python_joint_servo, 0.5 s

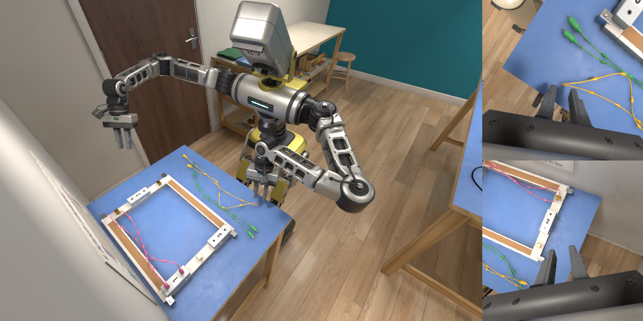R joints 118 66 -111 92 -75 70 -8, 516 -340 196, 34 22 -91, 53 -85 -1, 23. L joints 75 45 -86 141 -115 100 113, 308 151 62, 23 9 -97, 34 -94 -1, 22. Torso joints 372. Base. Camera 736 403 741, -55 -44 -71, -62 79 -1
right.servo_j([2.057, 1.155, -1.943, 1.611, -1.316, 1.223, -0.137])
right.gripper.move(0.023)
left.servo_j([1.312, 0.791, -1.502, 2.461, -1.998, 1.747, 1.970])
left.gripper.move(0.022)
torso.move(0.372)
base.move(0.000, 0.000, 0.000)

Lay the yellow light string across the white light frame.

right.servo_j([2.058, 1.155, -1.942, 1.612, -1.316, 1.225, -0.136])
left.servo_j([1.453, 0.378, -1.956, 2.458, -2.237, 2.004, 2.704])
